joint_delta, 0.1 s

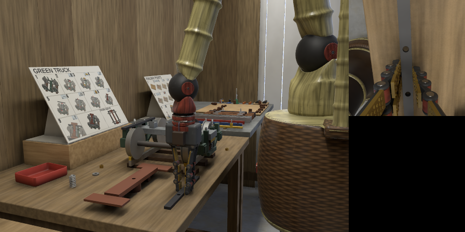R joints -38 13 48 102 0 17 -52, 371 263 21, 0 0 -100, 100 0 0, 17. Torso joints 259. Base. Camera 62 1103 364, 37 -92 -16, -93 -37 -1

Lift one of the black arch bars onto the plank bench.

R501503501498499499500514 B500500500
